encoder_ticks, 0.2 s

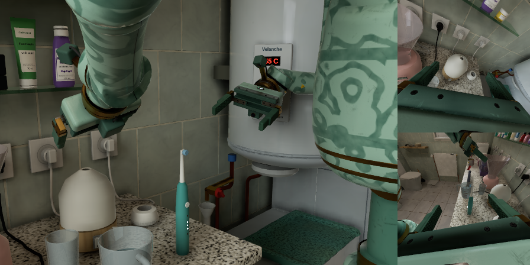R joints 30 31 -55 102 117 -58 116, 341 28 279, -12 93 -35, 96 20 22, 110. L joints -28 76 -6 121 9 -17 -96, 415 357 285, 82 -30 -49, -18 -95 27, 110. Torso joints 569. Camera -164 693 398, 68 -71 -19, -72 -69 0
2388,2406,1420,3209,3374,1388,3363,110,1735,2911,1982,3423,2145,1852,952,110,569

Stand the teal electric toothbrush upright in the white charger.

2402,2415,1408,3222,3373,1402,3370,110,1708,2927,2006,3436,2114,1847,998,110,545
